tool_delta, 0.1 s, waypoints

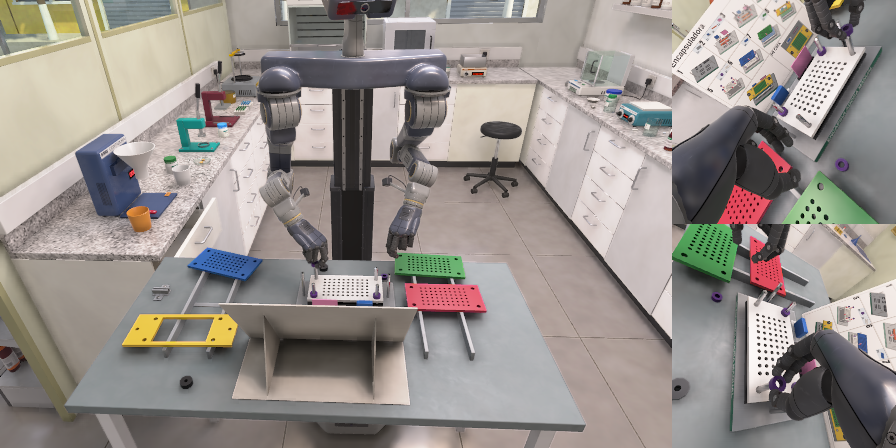R -74 735 986, 0 100 0, 85 0 -53, 14, tips 15 30 124, 24 59 126, 6 59 125, -10 43 57, -22 42 51. L 172 723 1023, 0 100 0, 53 0 85, 29, tips 16 -25 124, 24 -69 126, 7 -69 125, -10 -40 66, -22 -39 59. Base. Camera 854, -1 52 85, 100 2 0

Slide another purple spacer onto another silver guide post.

R501501507498503500486t501508498i499495498m500496499r500499499l501499500 L499500500499500499501t500501500i500500500m500500500r500501499l501499500 B500500500
